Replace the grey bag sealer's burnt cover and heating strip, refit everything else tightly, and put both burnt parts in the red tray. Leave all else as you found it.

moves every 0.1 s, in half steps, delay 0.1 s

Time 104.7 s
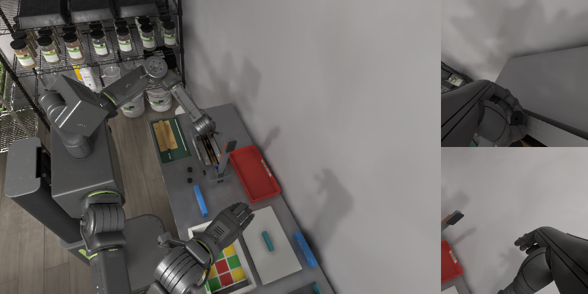C554 R516662304533587537558450565080t513490603i518589604m503590605r489590602l476588586e456695242 L506764454500600499481499402017t511474604i521445605m505445605r491464547l482465542e447680467

L497500500500500500500t500502500i500499500m501498500e509480484
L496500502499542502500t501502500i500498500m500498500e487484510
L497500500499590502500t501506500i500495500m500495500r500500501l500500501e453496546
L497500500499628502500m500495500r500501503l501502502e412530588
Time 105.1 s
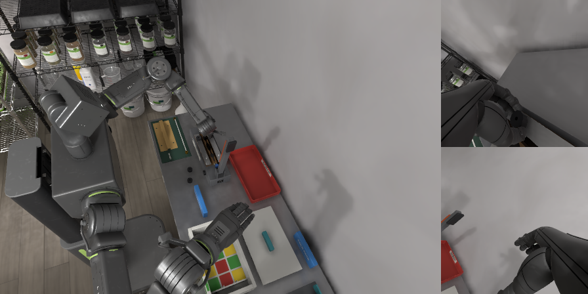C554 R516662304533587537558450565080t513490603i518589604m503590605r489590602l476588586e456695242 L507764454500600500485500401022t511477604i521443605m506443605r491464547l482465542e450677463

L496500499498644499500t501504501i499498500r500503504l500501503e383566608
L493498502498648499500m500499500r500501504l500501505e368578603
L494498508500648497500m500501500
L494498508501634496500t499504500r500500502
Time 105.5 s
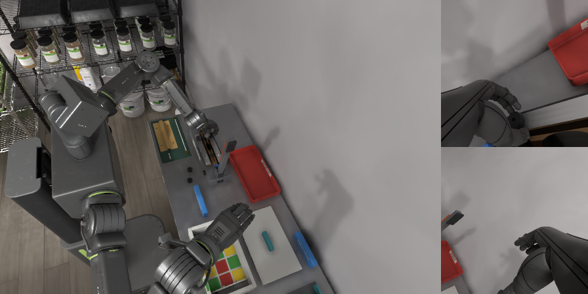C554 R516662304533587537558450565080t513490603i518589604m503590605r489590602l476588586e456695242 L507764453498600499420498440028t513479604i520439605m506438605r492466551l482466546e433684478

L495498503500618497500t499506500r500500502l501501502
L496500502498602499500t498508501l501501502
L497498503498594499500t498509501r500500502l500500501e493490502
L502500507500586497500t498507501l500500501
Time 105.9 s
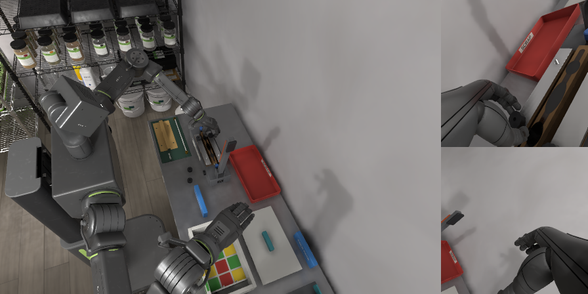C554 R516662304533587537558450565080t513490603i518589604m503590605r489590602l476588586e456695242 L506764454498600500400498508028t513480604i520439605m506439605r492466553l482467549e423684484

L502500507498584496500t499505501
L500500506497588497500r500500501
L497500503497608500500t499501500
L499500502497628500500t499499500e556564474
